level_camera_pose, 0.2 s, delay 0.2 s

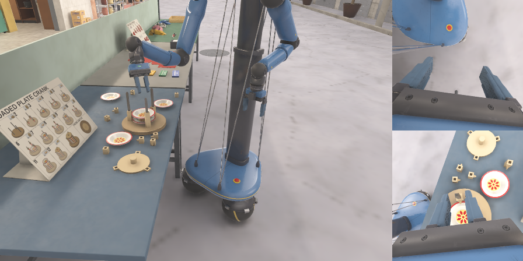R -242 464 1181, 23 84 -50, -90 -1 -43, 31. L 316 618 1287, 0 100 0, 73 0 -68, 94. Base. Camera 681, 1 50 87, 100 -1 0
R439616545523584450410499457031 L579655572500600500573500432094 B500500500

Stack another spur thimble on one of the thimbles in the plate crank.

R425619571505594466404495472035
